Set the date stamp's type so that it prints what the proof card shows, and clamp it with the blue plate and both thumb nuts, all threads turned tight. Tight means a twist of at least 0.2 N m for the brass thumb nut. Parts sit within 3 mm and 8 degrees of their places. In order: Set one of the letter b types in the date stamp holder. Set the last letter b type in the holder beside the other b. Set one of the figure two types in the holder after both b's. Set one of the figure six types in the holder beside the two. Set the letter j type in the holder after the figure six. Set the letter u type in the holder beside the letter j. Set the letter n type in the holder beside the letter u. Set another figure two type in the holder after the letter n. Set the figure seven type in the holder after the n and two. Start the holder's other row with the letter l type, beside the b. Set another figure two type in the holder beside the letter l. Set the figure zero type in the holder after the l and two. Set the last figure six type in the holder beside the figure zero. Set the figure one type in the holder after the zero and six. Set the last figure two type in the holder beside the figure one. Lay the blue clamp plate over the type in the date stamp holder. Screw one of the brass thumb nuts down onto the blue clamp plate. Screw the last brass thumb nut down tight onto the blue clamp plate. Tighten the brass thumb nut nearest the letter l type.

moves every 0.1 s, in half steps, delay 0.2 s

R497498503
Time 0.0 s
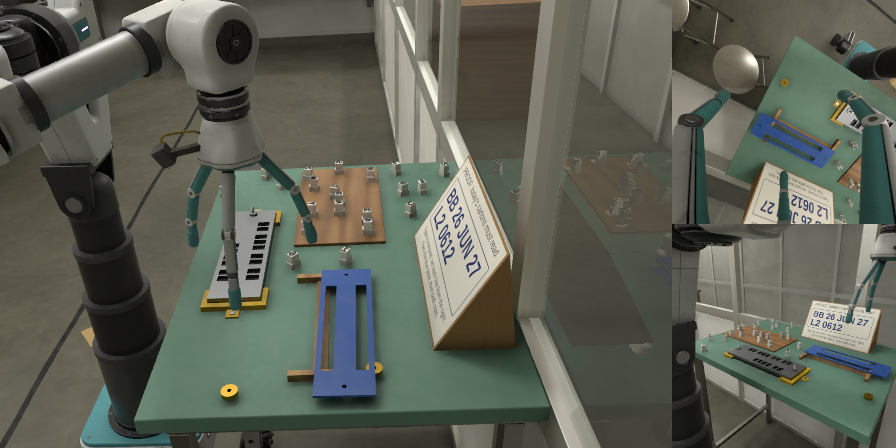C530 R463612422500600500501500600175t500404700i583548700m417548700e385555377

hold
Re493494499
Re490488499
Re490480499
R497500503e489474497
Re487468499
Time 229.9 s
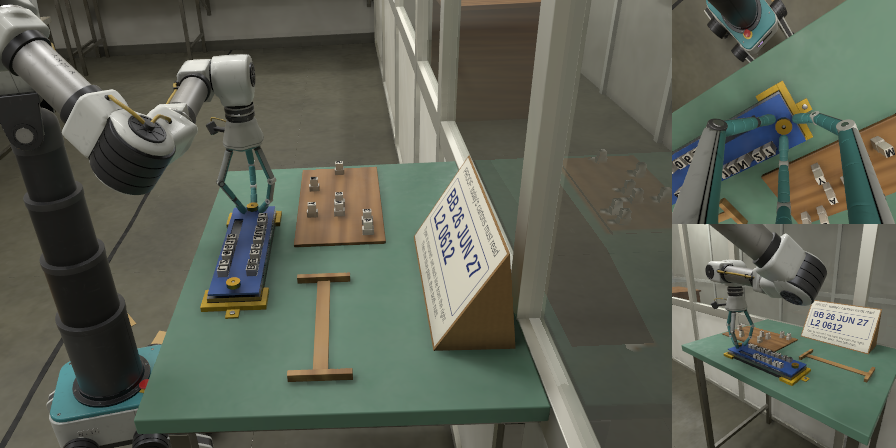C530 R443659546500600500580500560031t500479699i519510700m481511700e418587458

R497496503500364500500
R496498502499366501500
R497498500499366501500
R499498501499364501500e523458497
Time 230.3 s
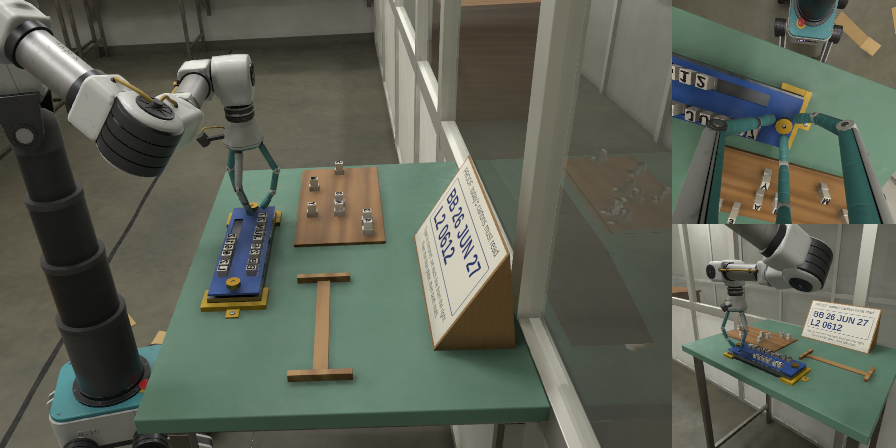C530 R443659546501600500509500600031t500479699i519510700m481511700e423579457

R499498501500364500500
R499498501500364500500
R499498501500364500500
R497496500500364500500
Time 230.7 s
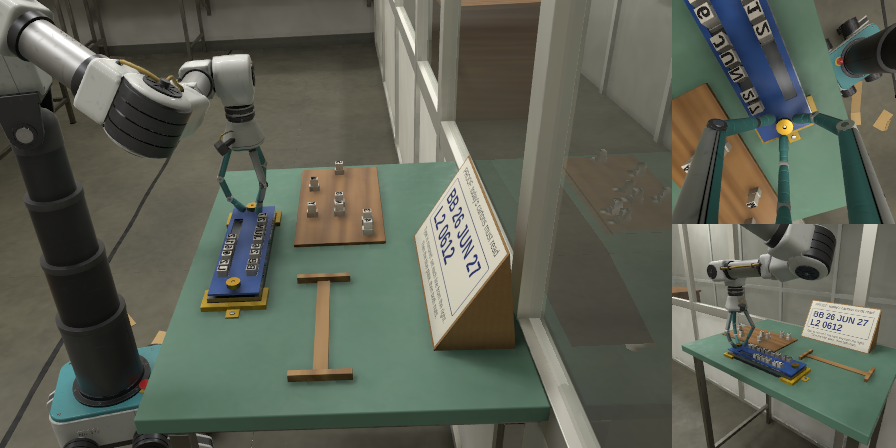C530 R443659546500600500432500574031t500479699i519510700m481511700e427573457

R496498502500366500500
R497498503500366500500e520458502
R499498501500364500500
R499496501500364500500t500503500i497499500m503499500
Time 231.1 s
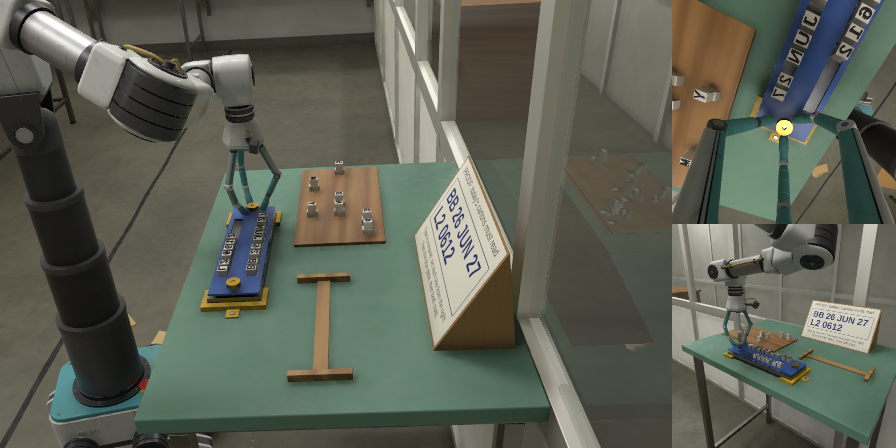C530 R443659546500600500400500500031t500479699i519510700m481511700e430567458

R497496500500364500500t500505500i495498500m505498500
R496496502499372499500t500505500
R497498503499412499500t500504499i494497498m505497498
R497498503500456500500t500507497i490494496m510494496
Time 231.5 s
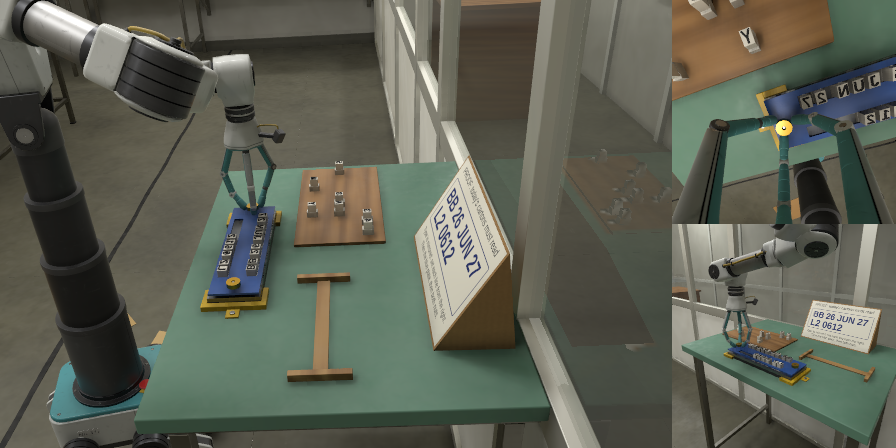C530 R443659546500600500433500426024t500482700i516509700m484510700e433560459

R499498501500486500500t500510496i487492495m514493495
Rm514493495
hold
R496498502500508500500
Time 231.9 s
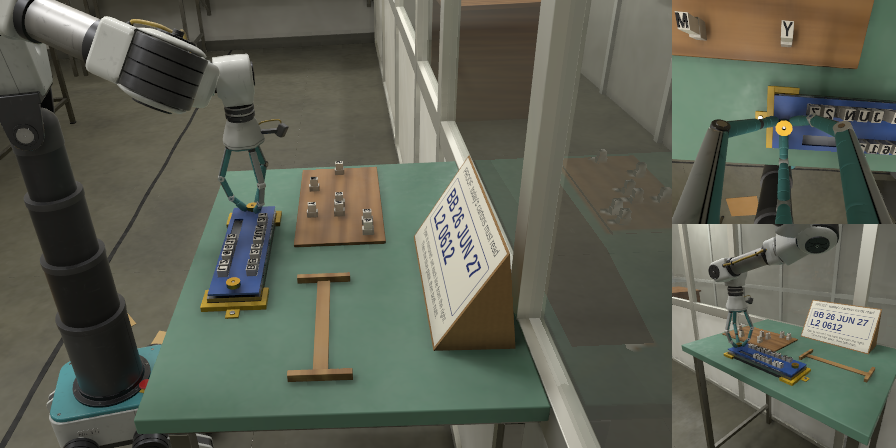C530 R443659546501600500457500410020t500484699i513508699m484508699e435557460

R496498502500550500500
R497498500500596500500
R499498501500630500500
R499498501500642500500
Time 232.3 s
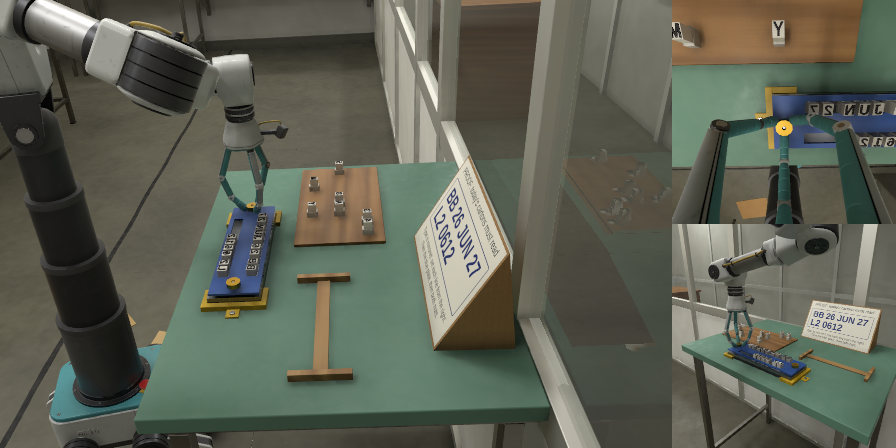C530 R443659546500600500443500418020t500484698i514507699m486509699e434558460

R499496501500644500500i486495495m512491495
R497496503501644499500e481530491
R497498503500644497500
R497498503499646499500i485496495m511490496
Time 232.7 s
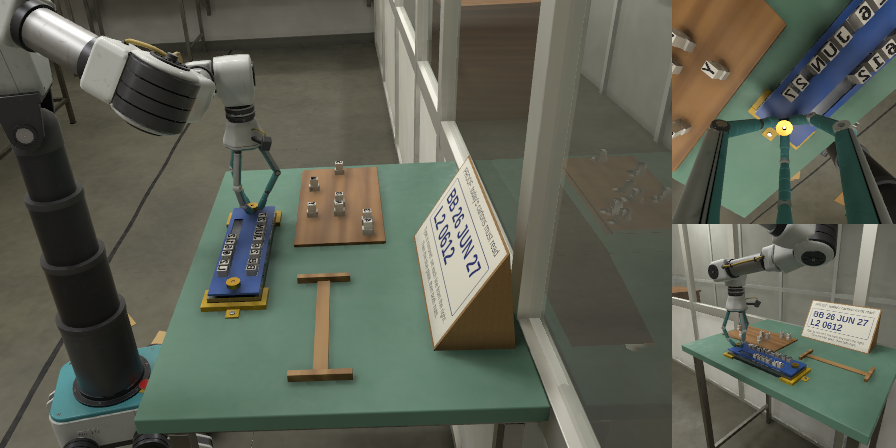C530 R443659546500600500401500489020t500485698i514507699m486510699e431565458

R497498503500646500500
R499498501500646500500
R500498503501644499500
R500498503501644499500e479534496
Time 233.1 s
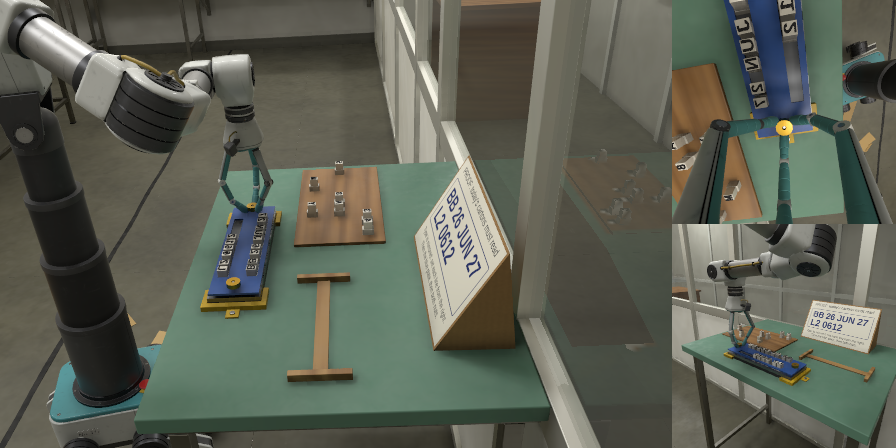C530 R443659546500600500429500571020t500484698i514507699m486509699e428571458

R500498503500644497500
R500498503500646500500
R500496503500646500500
R500496503500646500500
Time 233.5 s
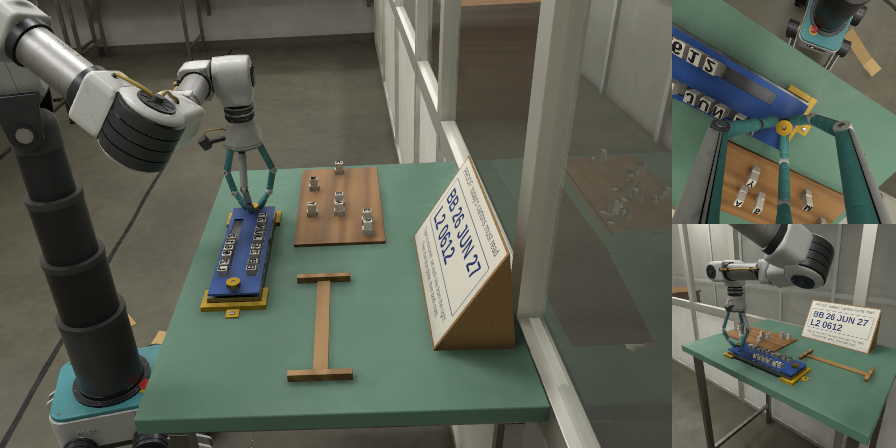C530 R443659546500600500510500600020t500484698i514507699m486508699e424578457

R500498503500644497500
R500498500499644499500e470538505
R500498500499644499500
R500498500500646500500
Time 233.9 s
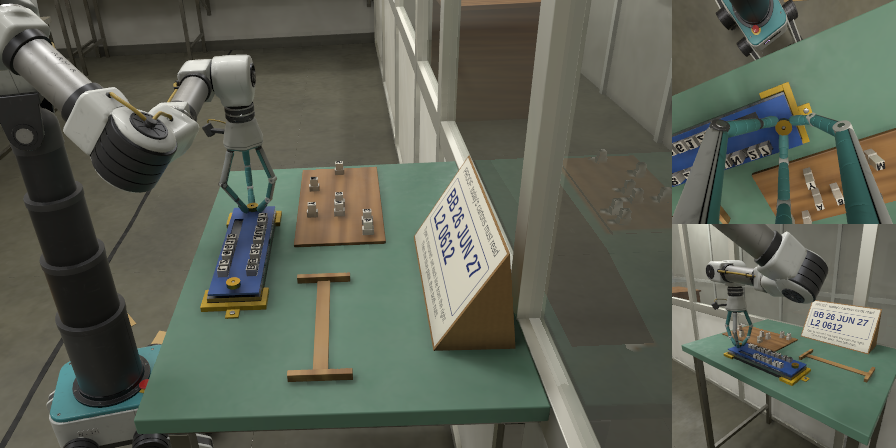C530 R443659546500600500584500555020t500484698i514507699m485508699e419586458

R500498500500646497500
R499498501500646497500i486497495e462546514
R497498500499644499500
R497498500500638500500t500507498i490498497m509494496
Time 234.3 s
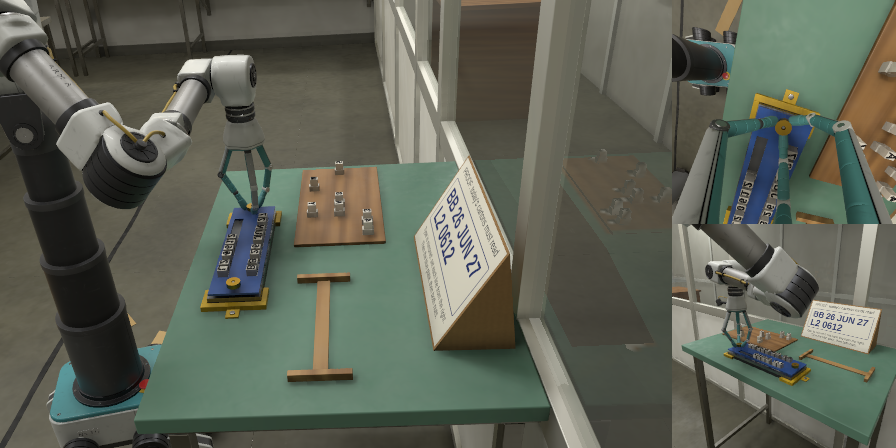C530 R443659546500600500595500469020t500484698i514507699m485508699e413594461

R497498500500604500500t500502499i497499499m503498499
R497498500499562499500t500499500i501500500m500501500
R497498500499528499500t500498500i501500500m499500500
Rt500499500i501502500m498501500
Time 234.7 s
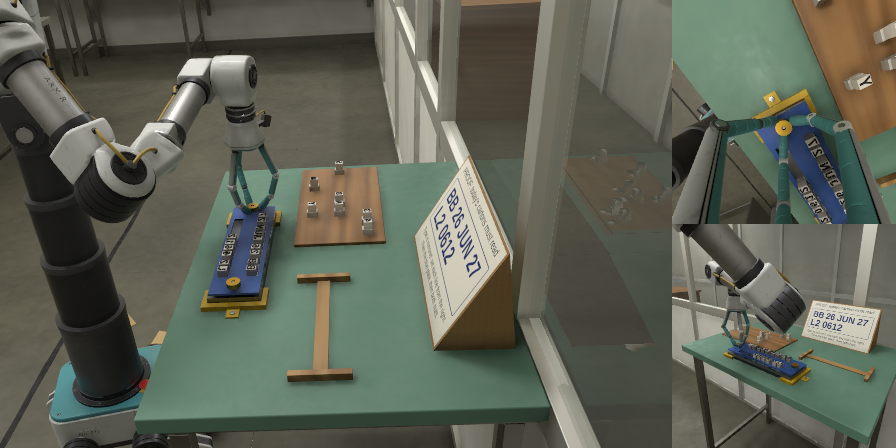C530 R443659546500600500552500415021t500483698i514508699m485508699e406602464

Rt500498500i501502500m498501500
hold
Ri501501500m499501500
R497498503500492500500i502501500m499501500
R497498503500454500500
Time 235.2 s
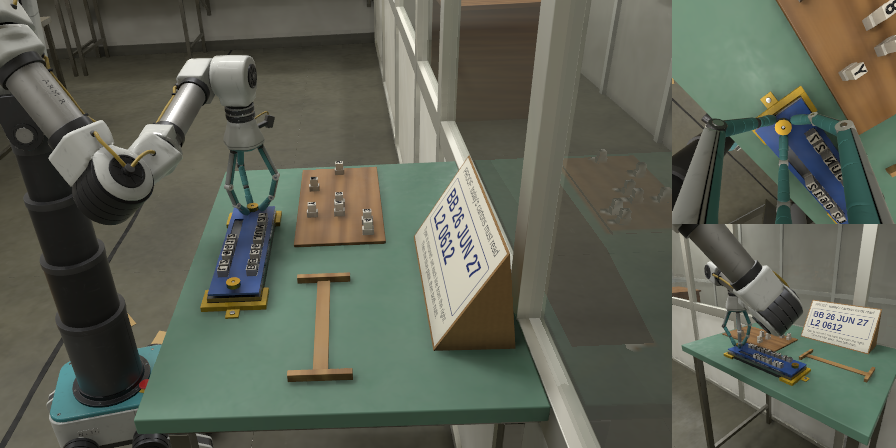C530 R443659546500600500541500409027t500480699i516509699m482510699e405603465

R499498501500410500500e532462475
R499496501500380500500
R499498499500370500500
R497498500500368500500i501501500
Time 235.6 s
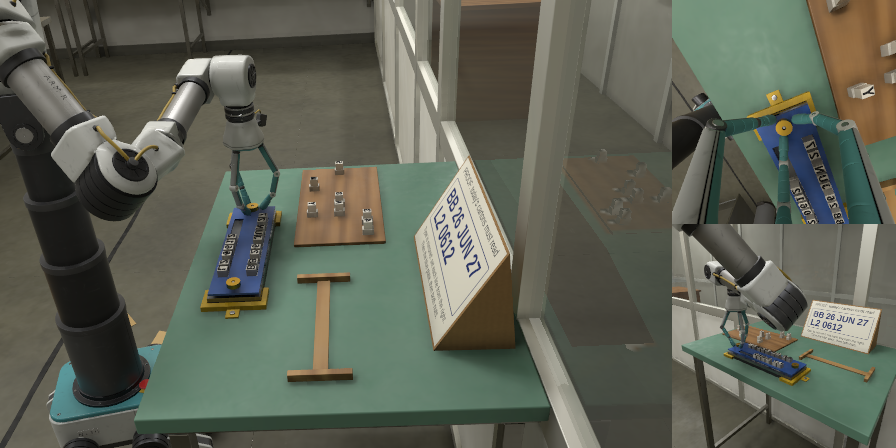C530 R443659546500600500562500422029t500480699i518510699m482510699e407601464

R497498500500368500500t500499501e538450478
R499498501499366501500
R499498501499366501500
R499498501499366501500
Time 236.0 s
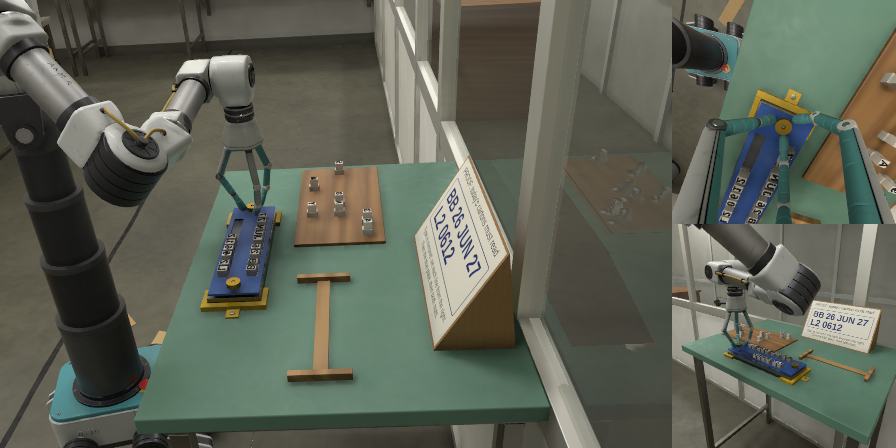C530 R443659546501600500600499501030t500479699i519511699m482510699e414592460

R496498502500368503500
R497498500500368503500t500499500
R499498501500368500500e525454491
R499498501500366500500
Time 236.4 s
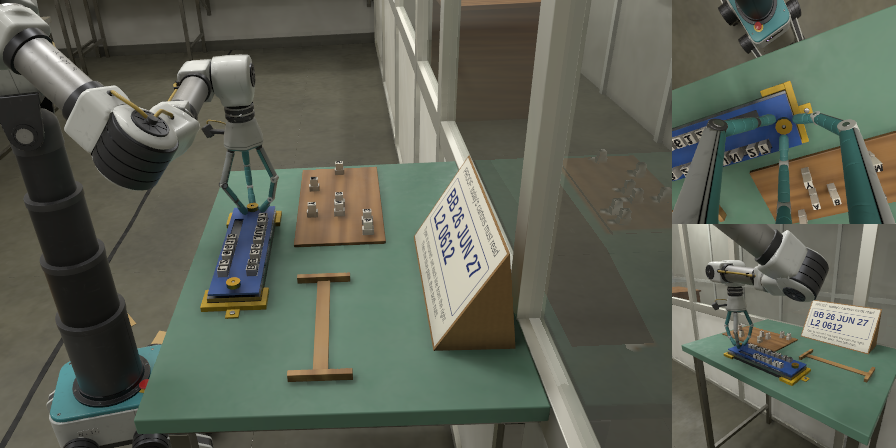C530 R443659546500600499567500574030t500479700i519511699m482510699e419585458

R497498503500366500500
R496498502499366501500
R499498501499368501500
R499498501500368500500
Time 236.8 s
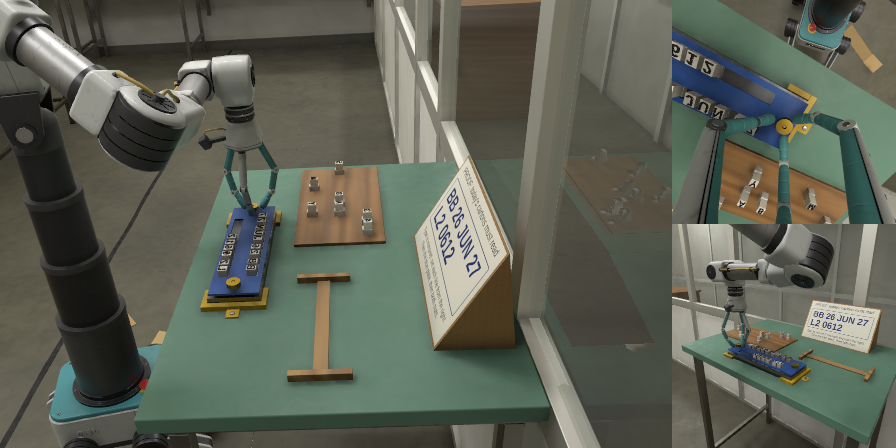C530 R443659546501600500492500600031t500478700i519511699m482510699e424577457

R499498501500366500500
R496498502500366500500m499501500
R496498502499366501500e520460499
R499496501499366501500
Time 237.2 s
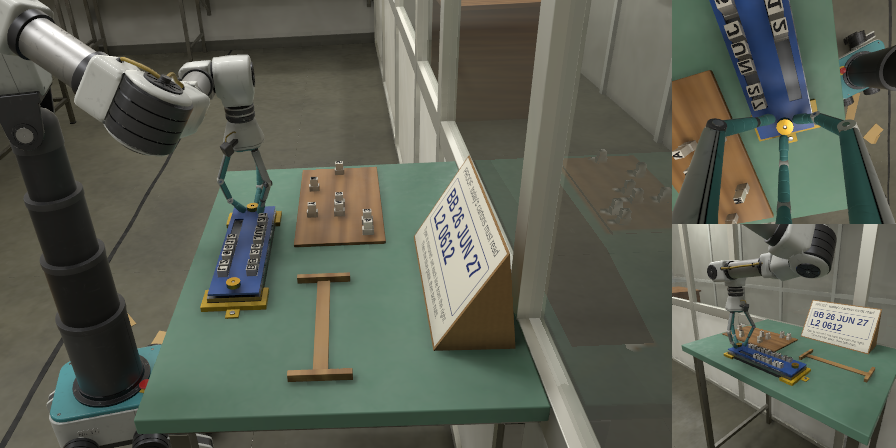C530 R443659546501600500422500562031t500478700i519511699m482510699e427572457

R499496501500366500500t500503500i499499500m502499500
R499498501500368500500t500505500i497498500m504498500
R496498502500374500500t500505500m504498500
R496498502500412500500t500505500i497498500m504498500
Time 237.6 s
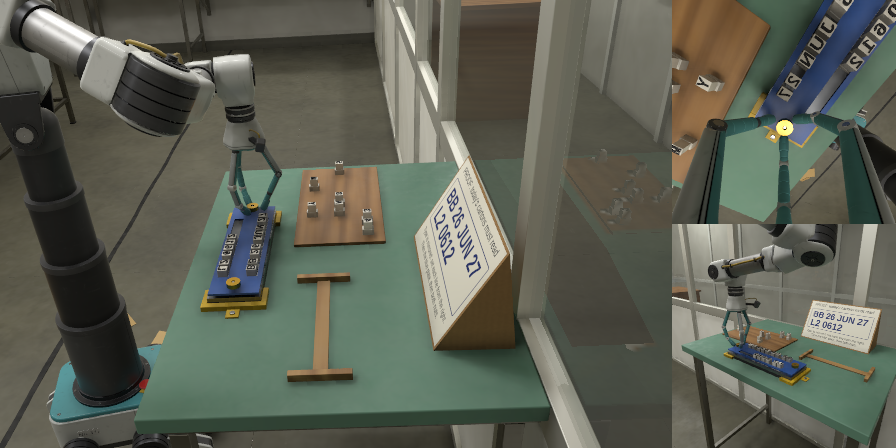C530 R443659546500600500401500485029t500480699i518510699m482510699e431565458

Rt500503500i497498500m500501500
R497498500500486500500t500503499m503499499
R497498500t500509497i490495497m512494496
Rt500515495i484491494m519489493
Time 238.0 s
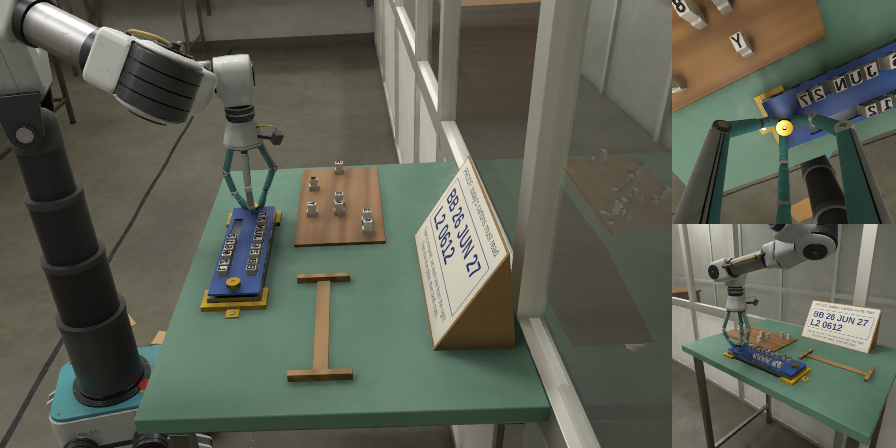C530 R443659546500600500420500441023t500483700i515509699m483509700e433561459

R497498503500508500500t500512496i488493495m515492495
R496498502500548500500
R496498502500592500500e490518493
R497498500500622500500i487494495m514491494
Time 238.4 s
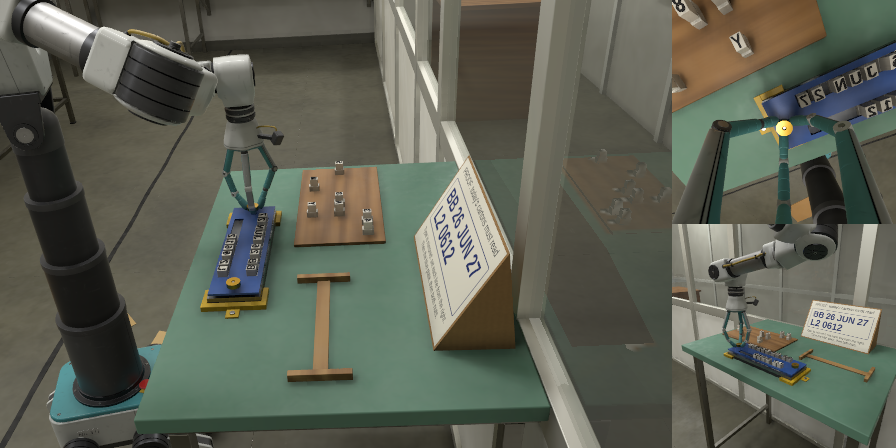C530 R443659546500600500419500441020t500484699i514508699m485508699e433561459

R499498501500632500500i486496495m512490495
R497498500500636500500
R497498503499636499500
R497498503499636499500i485497495m511489495
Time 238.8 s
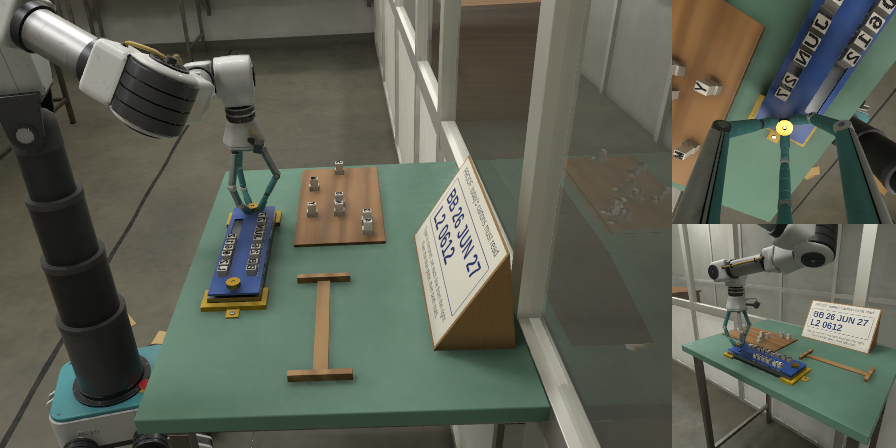C530 R443659546500600500401500511020t500485699i515506699m486510699e431565458

R497498503499636499500t500512496i484496495m514487494
R497498503501636499500t500514495i481494493m515486493e479532494
R497498503501636499500t500516494i479493492m518485492
R500498503501636499500t500514495i482494493m516487493
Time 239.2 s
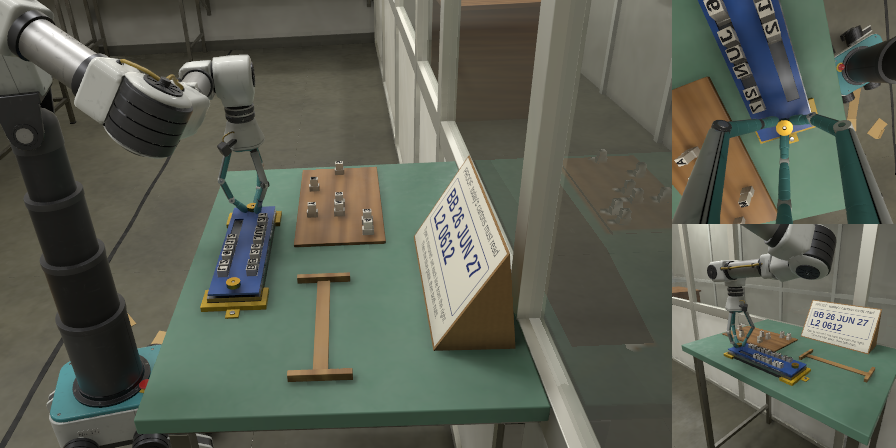C530 R443659546500600499442500581019t500485699i514507699m486509699e427572458

R500498503500636500500t500515495i480493493m518485492
R500498503500638500500
R500498503499638499500i479494493e477534501
R500498503499638499500m517485492
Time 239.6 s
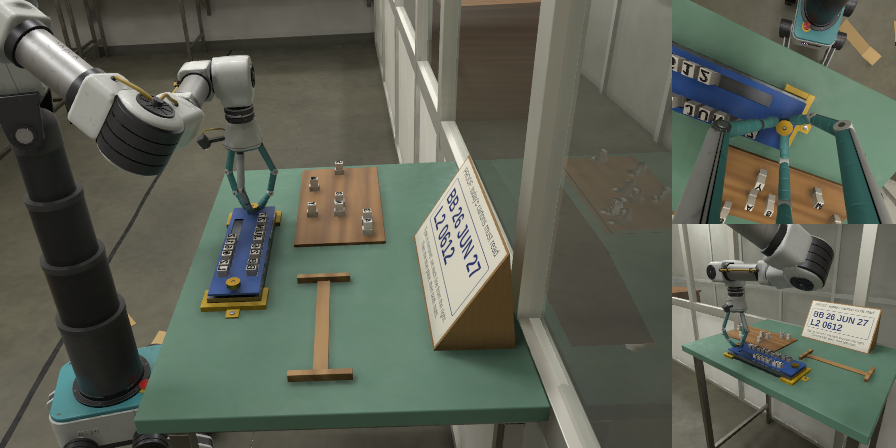C530 R443659546500600500511500599019t500485699i514507699m486509699e423579457

R500498503500632497500
R501498501501610499500
R501498501501582499500i478496492m516484492
R501498501500562500500
